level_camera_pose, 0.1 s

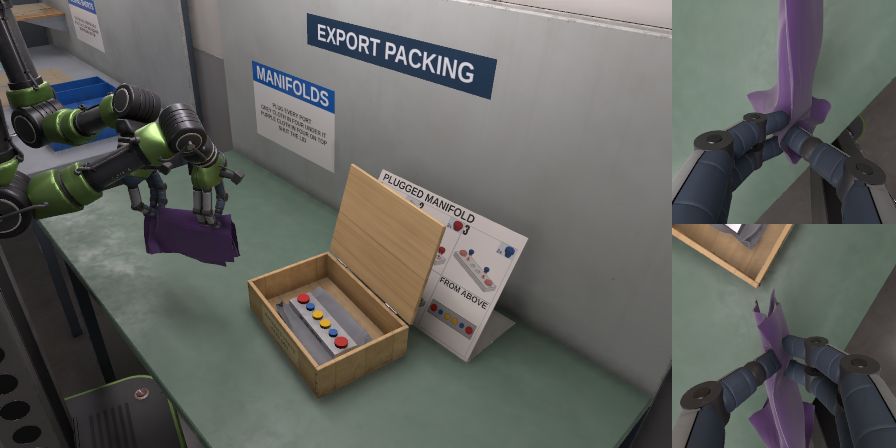R -263 611 971, 0 99 -10, -33 -10 -94, 0, tips 0 -9 145, 12 6 146, -12 6 146. L -409 614 1022, 13 98 11, -31 15 -94, 0, tips 0 8 145, 12 -5 147, -12 -6 146. Base. Camera 871, 0 54 84, 100 -1 0
R434653493500599490467490406000t500500500i500500500m500500500 L398653506513598511469515406000t500500500i500500500m500500500 B500500500

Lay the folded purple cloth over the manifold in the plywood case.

R436653492500600490467491406000t500522489i500484492m500482491 L399654504513598512469515406000t500478487i500519489m500517491 B521457499
